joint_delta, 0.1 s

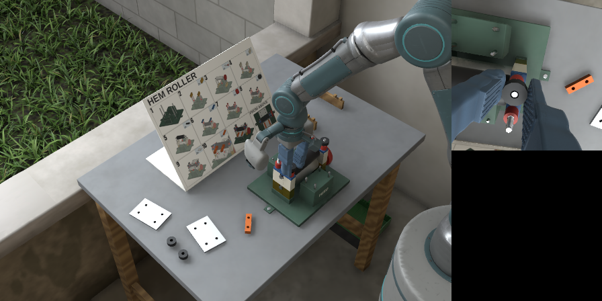R joints -16 24 118 0 39 17, 478 132 153, -1 0 -100, 2 100 0, 25. Torso joints 193. Base. Camera -177 817 1189, 56 -42 -72, -62 -78 -3

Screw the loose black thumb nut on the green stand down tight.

R504503494499499806475 B500500500
